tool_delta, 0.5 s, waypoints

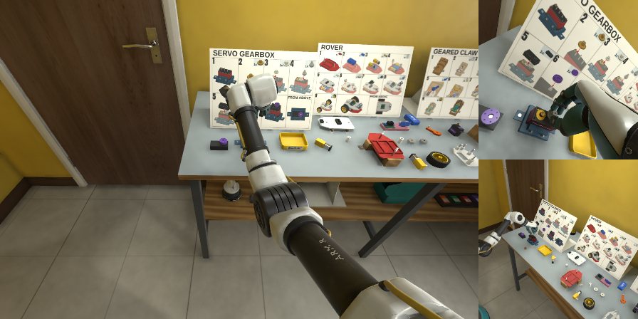R 69 456 658, 1 100 8, 10 -8 99, 7, tips 15 35 124, 24 57 125, 7 57 126, -10 40 61, -22 40 56. Base. Head -22 38. Camera 1353, 3 70 71, 100 -4 0

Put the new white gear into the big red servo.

R500499503500500499493t499503499i500499500m499497500r500500500l501501499 B500500500 E501500
